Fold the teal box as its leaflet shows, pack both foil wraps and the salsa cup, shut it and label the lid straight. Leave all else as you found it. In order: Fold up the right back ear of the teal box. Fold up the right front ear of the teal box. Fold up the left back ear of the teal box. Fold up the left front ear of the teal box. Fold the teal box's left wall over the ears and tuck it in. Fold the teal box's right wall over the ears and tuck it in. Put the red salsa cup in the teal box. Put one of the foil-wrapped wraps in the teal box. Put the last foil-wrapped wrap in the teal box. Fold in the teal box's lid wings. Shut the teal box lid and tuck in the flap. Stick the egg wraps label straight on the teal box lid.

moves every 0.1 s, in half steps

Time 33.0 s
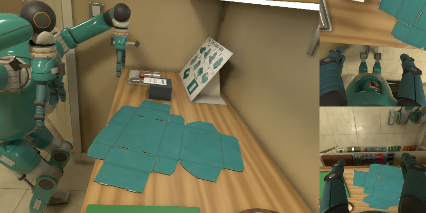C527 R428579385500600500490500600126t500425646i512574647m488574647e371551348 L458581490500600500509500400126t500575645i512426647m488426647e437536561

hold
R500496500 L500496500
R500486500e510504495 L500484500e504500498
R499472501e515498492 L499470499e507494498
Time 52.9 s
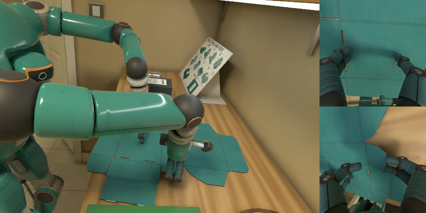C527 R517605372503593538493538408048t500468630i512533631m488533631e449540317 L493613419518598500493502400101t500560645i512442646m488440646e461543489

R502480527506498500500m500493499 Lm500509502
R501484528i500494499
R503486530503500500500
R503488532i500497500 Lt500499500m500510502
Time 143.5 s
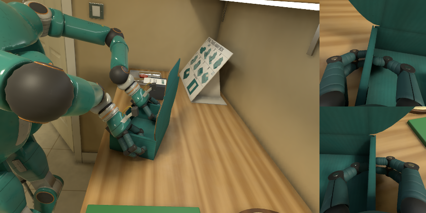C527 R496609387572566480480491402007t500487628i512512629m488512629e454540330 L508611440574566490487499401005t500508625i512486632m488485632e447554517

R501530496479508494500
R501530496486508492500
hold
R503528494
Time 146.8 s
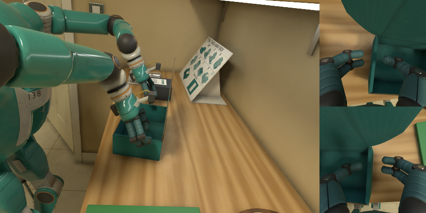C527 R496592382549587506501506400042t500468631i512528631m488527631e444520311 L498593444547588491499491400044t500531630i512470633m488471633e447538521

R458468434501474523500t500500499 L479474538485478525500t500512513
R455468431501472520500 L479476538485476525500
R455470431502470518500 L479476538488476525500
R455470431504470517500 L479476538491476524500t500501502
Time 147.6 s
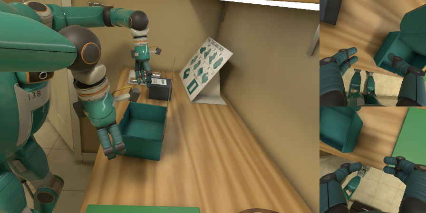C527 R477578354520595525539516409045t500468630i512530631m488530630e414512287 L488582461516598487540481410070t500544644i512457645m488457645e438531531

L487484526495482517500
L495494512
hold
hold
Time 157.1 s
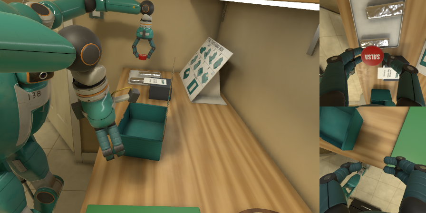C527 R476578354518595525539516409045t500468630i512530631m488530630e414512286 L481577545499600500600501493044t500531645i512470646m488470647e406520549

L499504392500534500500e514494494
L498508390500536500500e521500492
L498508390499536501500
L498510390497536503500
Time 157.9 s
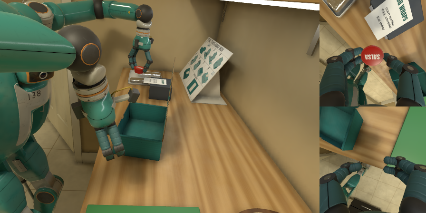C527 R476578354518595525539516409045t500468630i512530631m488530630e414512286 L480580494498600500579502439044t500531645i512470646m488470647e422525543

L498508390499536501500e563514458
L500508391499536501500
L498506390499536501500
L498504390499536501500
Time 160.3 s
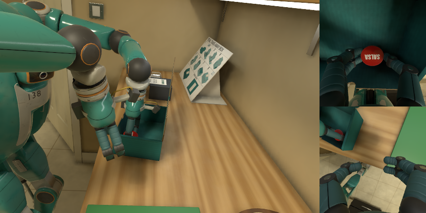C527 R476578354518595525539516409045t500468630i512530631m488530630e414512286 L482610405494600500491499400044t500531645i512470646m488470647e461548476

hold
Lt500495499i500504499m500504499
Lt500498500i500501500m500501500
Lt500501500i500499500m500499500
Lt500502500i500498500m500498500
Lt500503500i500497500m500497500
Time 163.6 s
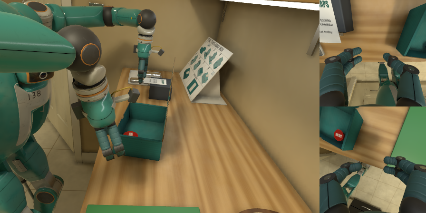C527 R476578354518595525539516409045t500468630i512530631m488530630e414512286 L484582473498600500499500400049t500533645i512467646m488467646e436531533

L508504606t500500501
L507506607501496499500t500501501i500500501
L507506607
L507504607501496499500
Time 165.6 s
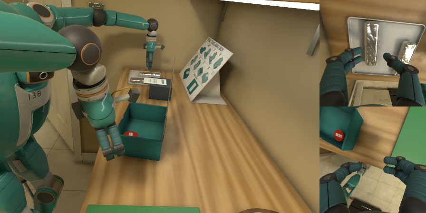C527 R476578354518595525539516409045t500468630i512530631m488530630e414512286 L491600572503600499510499400049t500533646i512468647m488468646e419535546

hold
L500504500
L504522501
L509540502500498500500
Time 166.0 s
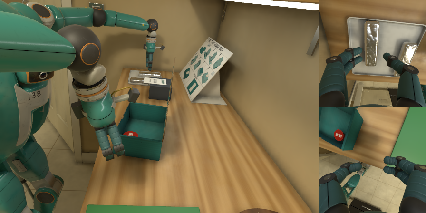C527 R476578354518595525539516409045t500468630i512530631m488530630e414512286 L491601572503600500510499400049t500533646i512468647m488468646e419536545

L509542502
L506534503
L501528501
L499524501
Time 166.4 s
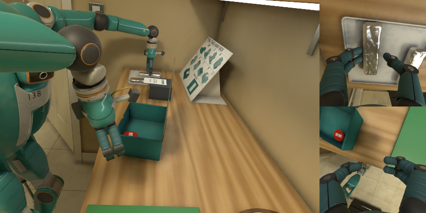C527 R476578354518595525539516409045t500468630i512530631m488530630e414512286 L492609572503600500511499401049t500533646i512468647m488468646e422540544

L500514500
hold
L500500500
Lt500495500i500505500m500504501
Lt500494500
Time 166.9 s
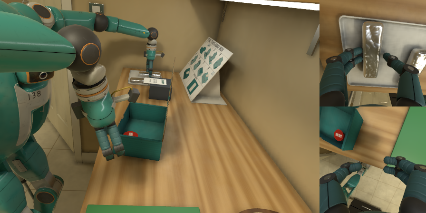C527 R476578354518595525539516409045t500468630i512530631m488530630e414512286 L492611572503600500510499401047t500533646i512468647m488468646e422541544

L500500500t500494499i500505499m500505500
Lt500494500i500506500m500506500
Lt500499500i500501500m500506500
Lt500497499i500502499m500502499
Lt500493498i500504499m500504499
Lt500491497
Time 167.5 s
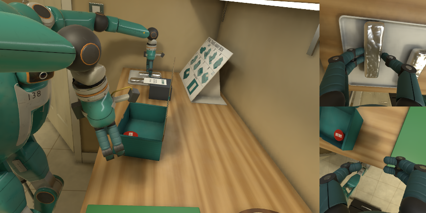C527 R476578354518595525539516409045t500468630i512530631m488530630e414512286 L492611572503600500510499401038t500528646i512473646m488473647e422541544

Li500505499m500505499
hold
Li500506499m500506499
Lt500494499
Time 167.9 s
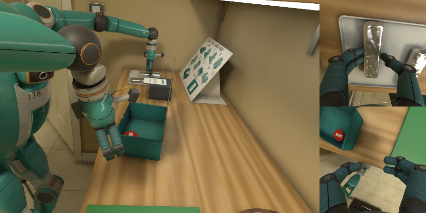C527 R476578354518595525539516409045t500468630i512530631m488530630e414512286 L492611572503600500510499401037t500526645i512473647m488472647e422541544

hold
hold
hold
hold
L500480500
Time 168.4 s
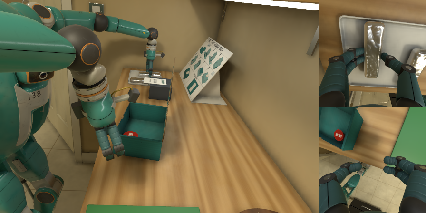C527 R476578354518595525539516409045t500468630i512530631m488530630e414512286 L492611572503600500510499401037t500527646i512473647m488473647e422541544

L500458500
L497438500
L496426499
L493410502
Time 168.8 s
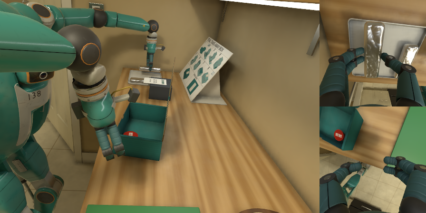C527 R476578354518595525539516409045t500468630i512530631m488530630e414512286 L492599572504600500511499401037t500527646i512473647m488473647e420535545

L490400499
L491408486500496500500
L493426466500492500500
L498454438499484499500
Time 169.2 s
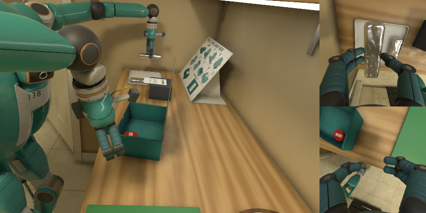C527 R476578354518595525539516409045t500468630i512530631m488530630e414512286 L490580569504600500513500401037t500527646i512473647m488473647e417527546

L501480414499478499500e476476508
L502498398497474500500
L504502389496472499500
L504506389497472497500
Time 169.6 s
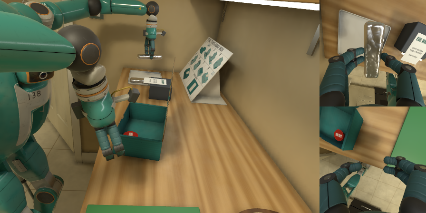C527 R476578354518595525539516409045t500468630i512530631m488530630e414512286 L490578548505600500532498405037t500527646i512473647m488473647e413523547

L503506388497470497500
L503506388497470497500
L504504389496470499500
L504504389496470499500
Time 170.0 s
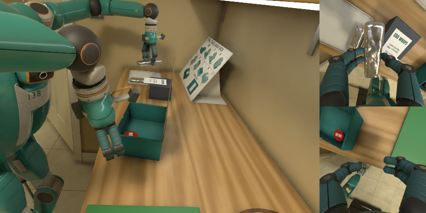C527 R476578354518595525539516409045t500468630i512530631m488530630e414512286 L491579523507600500552496414037t500527646i512473647m488473647e416524546

L504506389497472500500
L503506388499472499500
L503506388496470499500e544506473
L503506391496470499500e550508467
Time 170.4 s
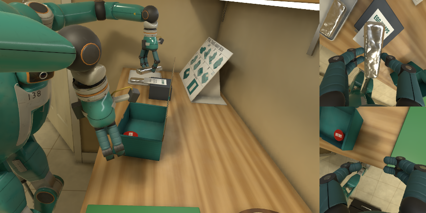C527 R476578354518595525539516409045t500468630i512530631m488530630e414512286 L492580499508600500569494428037t500527646i512473647m488473647e425527541

L503506391496470499500e555514461
Re500494503 L503506388496472499500e559516454
L503504388497472497500e557512447
L503504391497472497500
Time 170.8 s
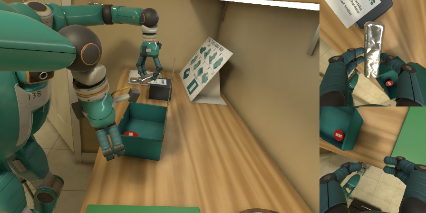C527 R476578354519595525539516409045t500468630i512530631m488530630e414511287 L493581475509600499582492444037t500527646i512473647m488473647e438529531

L503504391496470499500
L503506391496470499500
L504504389496472499500
L503502391496472499500
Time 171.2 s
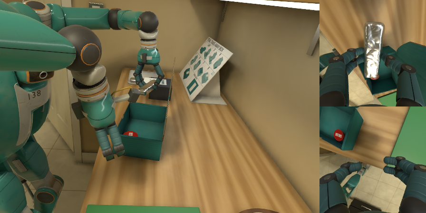C527 R476578354518595525539516409045t500468630i512530631m488530630e414511287 L493582450510599499593490463037t500527646i512473647m488473647e450532516

L503502391497472497500
L503502391497472497500
L503506397496472499500
L504526416496478499500
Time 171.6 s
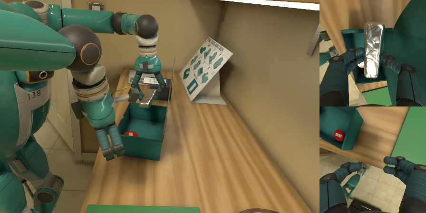C527 R476578354518595525539516409045t500468630i512530631m488530630e414511287 L494583427511599499598489484037t500527646i512473647m488473647e459533496

L506554443497486497500
L509582473499494499500
L510596493
L508590500
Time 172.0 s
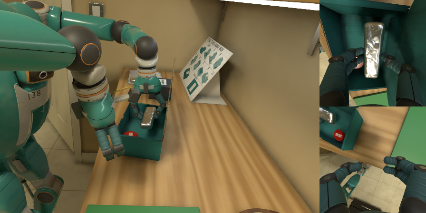C527 R476578354518595525539516409045t500468630i512530631m488530630e414511287 L496599419512599499599488491037t500527646i512473647m488473647e460542489

L507570501
L506546500
L503528500
L503512500
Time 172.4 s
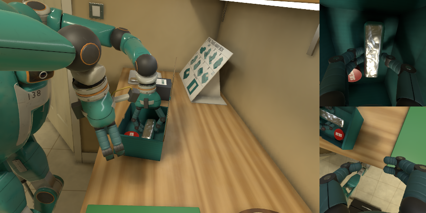C527 R476578354518595525539516409045t500468630i512530631m488530630e414511287 L497611419512599499599488490037t500527646i512473647m488473647e460548488

hold
hold
Lt500496499i500502499m500503499
Lt500499500i500500501m500500501
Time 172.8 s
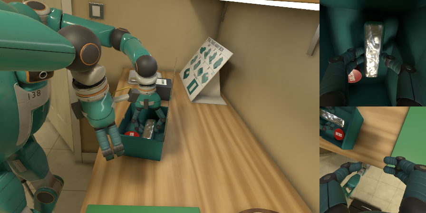C527 R476578354518595525539516409045t500468630i512530631m488530630e414511287 L497611419512599499599487490037t500527646i512473646m488473647e459548488

Lt500502500i500498500m500498500
Lt500503500i500497500m500497500
Lt500504500i500496500m500496500
L500500500m500496500
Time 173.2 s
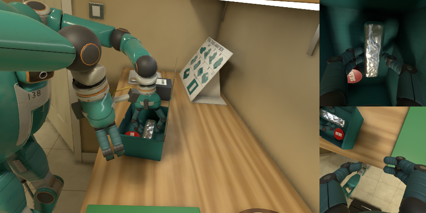C527 R476578354518595525539516409045t500468630i512530631m488530630e414511287 L497611419513599499599487490043t500530646i512471647m488470647e459548488

Lt500503500i500498500
hold
hold
hold
L500490500
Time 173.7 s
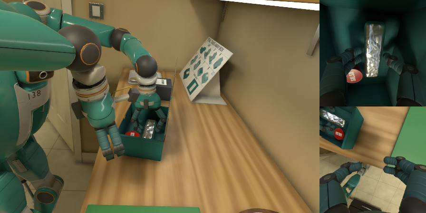C527 R476578354518595525539516409045t500468630i512530631m488530630e414511287 L497611419512599499599488490048t500533646i512469647m488468647e459548488

L497472500t500501499
L496454502500498500500
L493442502
L492428503t500499500m500501499
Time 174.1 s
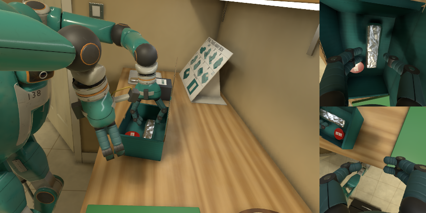C527 R476578354518595525539516409045t500468630i512530631m488530630e414511287 L496600419513599499599487491048t500533645i512469647m488468647e460544489

L490414505500502500500
L490422526501510501500
L490450558500520503500
L491474587502528504500
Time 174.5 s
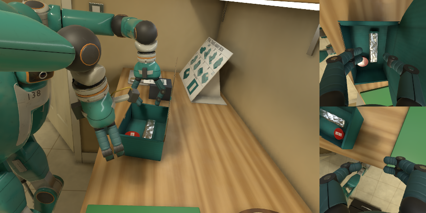C527 R476578354518595525539516409045t500468630i512530631m488530630e414511287 L494586428512599498597488481047t500532645i512469647m488469646e459535496

L490484602502534504500
L490488605501536501500
L489490604501534501500
L489490604502534504500
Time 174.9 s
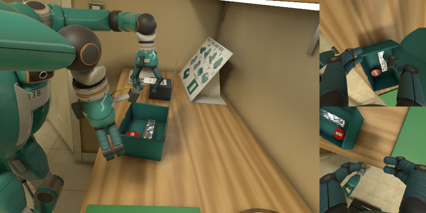C527 R476578354518595525539516409045t500468630i512530631m488530630e414511287 L491583451509599496589490456047t500532645i512469647m488469646e450533516

L490492605502536504500
L490496605500536503500t500501500i500499500m500499500
L491498604501534501500
L490502602501534501500
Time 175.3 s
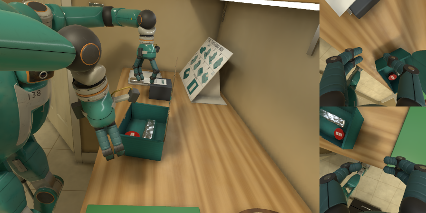C527 R476578354518595525539516409045t500468630i512530631m488530630e413511287 L489583474507600494575491434048t500533645i512468647m488468646e438531532

L490504602499534501500
L491506604499536501500
L491506604500536500500e441480541
L490506602500534500500
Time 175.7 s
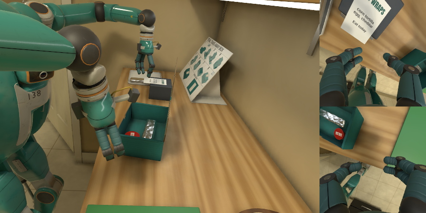C527 R476578354518595525539516409045t500468630i512530631m488530630e414511287 L487584496504600492555491417048t500533645i512468647m488468646e424528542

L490506602500534500500
L490506602500536500500
L490508602499536501500
L490506602499536501500
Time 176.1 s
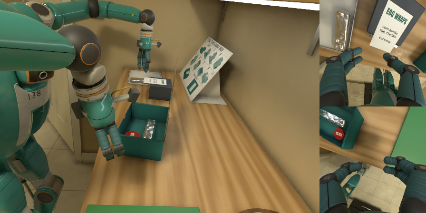C527 R476578354518595525539516409045t500468630i512530631m488530630e414511287 L484585519501599490532490406048t500533645i512468647m488468646e413526548

L490506602499536499500
L490510599499534499500
L491516592499530499500
L494538568500524500500
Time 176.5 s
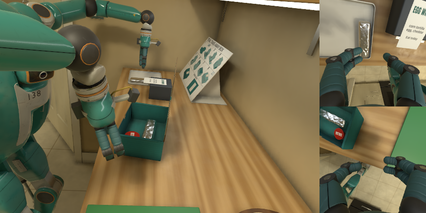C527 R476578354518595525539516409045t500468630i512530631m488530630e414511287 L482588540500599488509488401048t500533645i512468647m488468646e408525550

L497570535500514500500
L499570510
L500536503
hold
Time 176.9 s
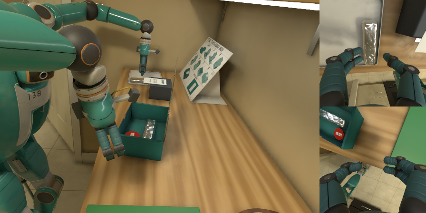C527 R476578354518595525539516409045t500468630i512530631m488530630e414511287 L482599542499599487505488401048t500533645i512468647m488468646e408529550

hold
hold
L503524500
L506544500
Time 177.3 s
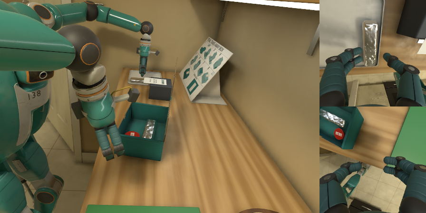C527 R476578354518595525539516409045t500468630i512530631m488530630e414511287 L482603542499599488505488401048t500533645i512468647m488468646e409530550

L504546498
L503534500
L500528500
L500526500
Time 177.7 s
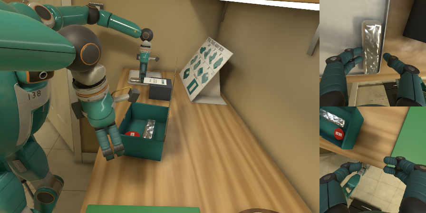C527 R476578354518595525539516409045t500468630i512530631m488530630e414511287 L482610542499599488505488401048t500533645i512468647m488468646e410534550

hold
L500504500
Lt500496500i500504500m500504500
Li500505500
Lt500495500i500505500m500504500
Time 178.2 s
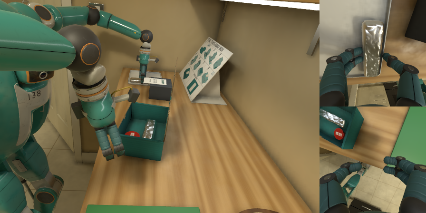C527 R476578354518595525539516409045t500468630i512530631m488530630e414511287 L482612542499599488505488401044t500531645i512470647m488470646e410535550

Lt500495500i500505500m500504500
Lt500501500i500501500m500504500
Lt500500501m500499500
Lt500496499i500503499m500501500
Lt500492498i500506498m500503499
Lm500504499
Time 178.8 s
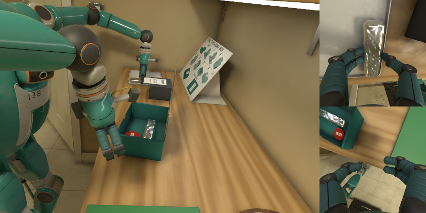C527 R476578354518595525539516409045t500468630i512530631m488530630e414511287 L482612542499599488505488401039t500528645i512473646m488472646e410535550

Li500506499m500505499
hold
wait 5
L500482500
L500462500
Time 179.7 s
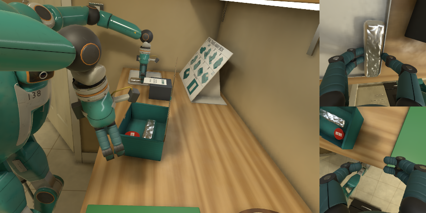C527 R476578354518595525539516409045t500468630i512530631m488530630e414511287 L482610542499599488505488401038t500528645i512473647m488473646e410534550

L499442501
L496430502
L493416499e489458500
L491404498
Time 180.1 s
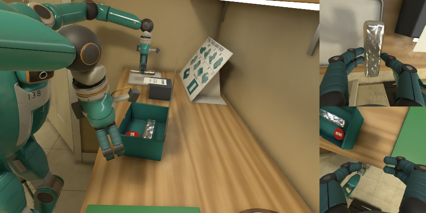C527 R476578354518595525539516409045t500468630i512530631m488530630e414511287 L482598542499599488505488401038t500528645i512473647m488473646e408527550

L493406490501498501500
L495422476501492501500
L499450450500484500500
L506474426501476499500
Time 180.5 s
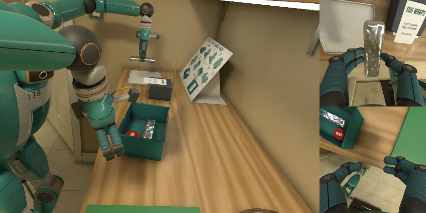C527 R476578354518595525539516409045t500468630i512530631m488530630e414511287 L481579537500599489511489401038t500528645i512473647m488473646e406521550

L509494408501470499500
L511504396501466499500
L511508393501466499500
L513508395500464497500
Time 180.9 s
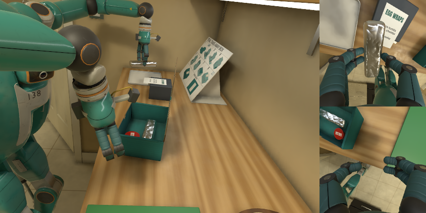C527 R476578354518595525539516409045t500468630i512530631m488530630e414511287 L483579515503600491534490406038t500528645i512473647m488473646e411523548

L513508395499464499500
L511508393499464499500
L511508393499464499500e558514469
L511508393500466497500e561512464
